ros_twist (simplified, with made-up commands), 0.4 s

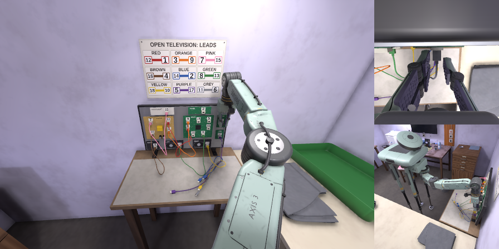R 873 -245 245, 20 -5 -98, -1 -100 5, 22. Base. Head -3 27. Camera 247 -5 561, 89 -5 -45, -5 -100 0

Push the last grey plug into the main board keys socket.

twist: {linear: {x: -0.031, y: 0.002, z: 0.002}, angular: {x: 0.00, y: -0.02, z: 0.00}}
gripper: {position: 0.022}
cmd_vel: {linear: {x: 0.000, y: 0.000}, angular: {z: 0.000}}
head: {pan: 0.00, tilt: 0.00}
